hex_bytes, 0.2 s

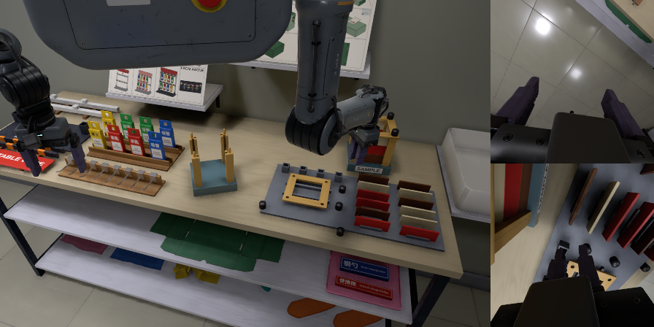R 345 657 877, -1 100 0, 31 0 -95, 20. L -446 505 645, 0 100 0, 99 0 12, 94. Base. Camera 1555, -1 61 79, 100 1 0

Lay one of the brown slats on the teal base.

9CE9098718058119CBC92800800800800800800000800800800
